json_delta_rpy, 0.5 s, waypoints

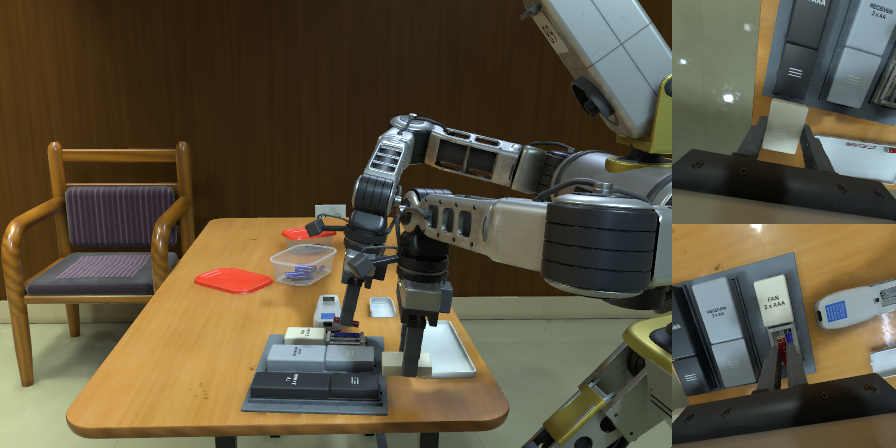R 467 -101 58, 20 -3 -98, -16 -99 0, 9. L 405 75 64, 10 -2 -99, -16 -99 0, 45. Base. Camera 593 825 438, -11 -97 -23, -99 12 0

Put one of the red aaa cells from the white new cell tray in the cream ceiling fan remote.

{"right": {"position": {"x": 8.4, "y": 8.5, "z": -21.5}, "rotation": {"roll": -0.6, "pitch": -4.3, "yaw": 0.0}, "grip": 0.06}, "left": {"position": {"x": 0.1, "y": -0.4, "z": -0.2}, "rotation": {"roll": -0.1, "pitch": 0.1, "yaw": 0.1}, "grip": 0.32}, "base": {"forward": -0.1, "left": 0.0, "turn_left": 0.0}}
